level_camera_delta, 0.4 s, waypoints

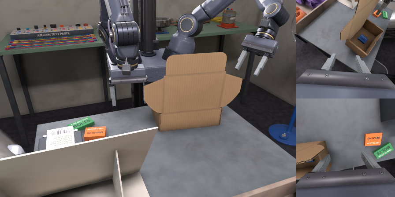R -65 379 697, 1 100 0, -99 1 -14, 95. L 358 309 798, -47 78 -40, -71 -7 70, 60. Base. Camera 495, 0 47 88, 100 1 0

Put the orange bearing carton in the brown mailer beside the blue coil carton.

R394510464500503501500 L500500500 B500500500
